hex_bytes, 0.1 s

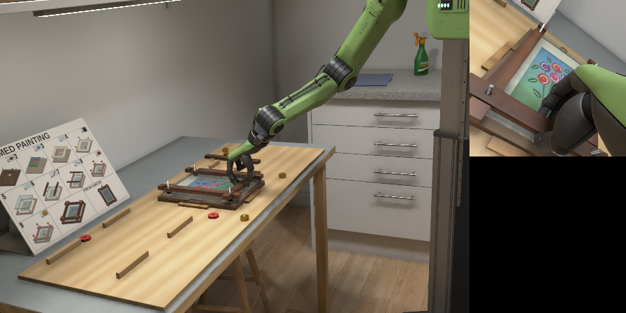R -23 589 1602, 1 100 -2, -89 2 46, 20, tips 15 27 125, 24 62 125, 6 63 125, -11 44 55. Base. Camera 648, -2 30 95, 100 7 0

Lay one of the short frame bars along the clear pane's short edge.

800800800800800800C457FF7ED80180180F7FE7FD80E800800800800800800800
